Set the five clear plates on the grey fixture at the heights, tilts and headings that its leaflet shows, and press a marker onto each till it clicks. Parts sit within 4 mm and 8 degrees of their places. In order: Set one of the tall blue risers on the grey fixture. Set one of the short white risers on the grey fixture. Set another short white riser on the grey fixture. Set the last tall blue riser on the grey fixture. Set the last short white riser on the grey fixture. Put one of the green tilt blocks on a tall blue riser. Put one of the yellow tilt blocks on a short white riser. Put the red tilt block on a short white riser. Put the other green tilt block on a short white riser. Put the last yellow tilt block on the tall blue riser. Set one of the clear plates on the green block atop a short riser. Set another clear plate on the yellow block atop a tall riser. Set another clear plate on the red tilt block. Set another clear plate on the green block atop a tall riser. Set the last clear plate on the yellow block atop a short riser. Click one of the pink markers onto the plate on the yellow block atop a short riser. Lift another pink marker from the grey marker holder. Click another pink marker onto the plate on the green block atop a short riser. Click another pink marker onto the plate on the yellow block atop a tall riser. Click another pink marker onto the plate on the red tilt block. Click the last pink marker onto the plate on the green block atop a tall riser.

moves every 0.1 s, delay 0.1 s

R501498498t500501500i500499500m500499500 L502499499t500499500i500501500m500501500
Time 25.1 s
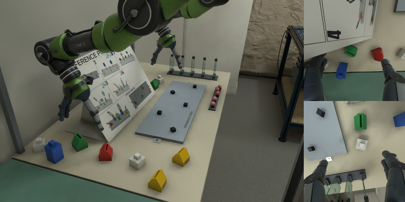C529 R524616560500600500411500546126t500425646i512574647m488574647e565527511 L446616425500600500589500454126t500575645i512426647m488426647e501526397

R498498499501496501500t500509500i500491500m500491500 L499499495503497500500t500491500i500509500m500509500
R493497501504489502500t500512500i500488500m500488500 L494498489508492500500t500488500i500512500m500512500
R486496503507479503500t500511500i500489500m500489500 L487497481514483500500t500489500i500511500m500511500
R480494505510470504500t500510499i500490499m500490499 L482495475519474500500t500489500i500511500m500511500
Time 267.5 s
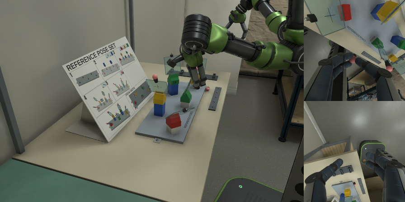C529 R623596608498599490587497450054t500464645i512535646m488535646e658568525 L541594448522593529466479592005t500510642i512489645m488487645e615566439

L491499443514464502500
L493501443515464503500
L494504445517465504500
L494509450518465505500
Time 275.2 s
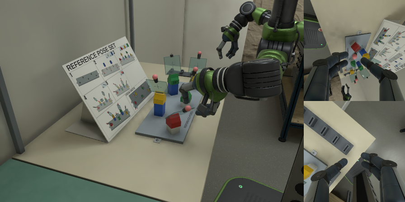C529 R600610568491598519590500544032t500475645i512524646m488524646e677564502 L533593410478579557416455530029t500524645i512478647m488477647e602567447

R480518447512464509500
R481519448512464510500
R482520450512464510500
R481521452512464510500
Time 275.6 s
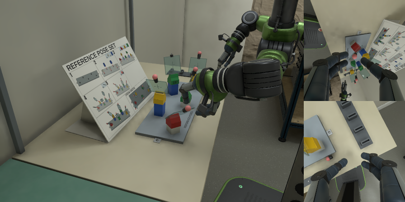C529 R592616550473593525564498577032t500475645i512524646m488524646e689561501 L533593410478579557416455530029t500524645i512478647m488477647e602567447

R481522455512465511500
R480524460513466511500
R480525467512469510500
R482523477511474508500
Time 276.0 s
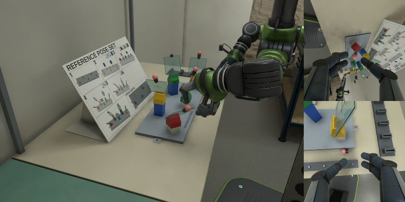C529 R585623536452585524529490595032t500475645i512524646m488524646e696559507 L533593410478579557416455530029t500524645i512478647m488477647e602567447

R486518486508481506500
R491511493505489504500
hold
hold
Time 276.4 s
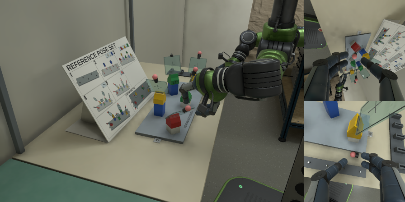C529 R580629531442579521510482598032t500475645i512524646m488524646e694561512 L533593410478579557416455530029t500524645i512478647m488477647e602567447

R500500500500499500500
R501500500
hold
hold
hold
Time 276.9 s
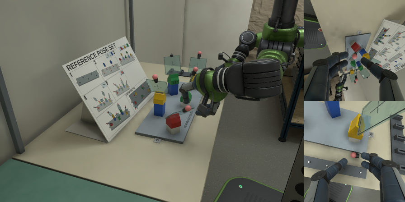C529 R580629531442579520509481598032t500475645i512524646m488524646e694561512 L533593410478579557416455530029t500524645i512478647m488477647e602567447

R496505501
R491511503500501500500
R488515504
R487515504
R489514504
